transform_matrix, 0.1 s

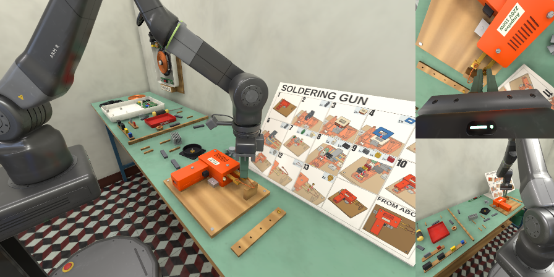R 505 -381 67, 0 0 -100, 73 68 0, 8. Base. Camera 179 -667 402, 52 72 -47, 79 -61 -5
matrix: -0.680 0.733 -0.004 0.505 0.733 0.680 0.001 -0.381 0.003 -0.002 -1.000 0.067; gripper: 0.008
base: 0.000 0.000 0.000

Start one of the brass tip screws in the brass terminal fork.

matrix: -0.680 0.733 -0.003 0.505 0.733 0.680 0.001 -0.381 0.003 -0.002 -1.000 0.065; gripper: 0.000
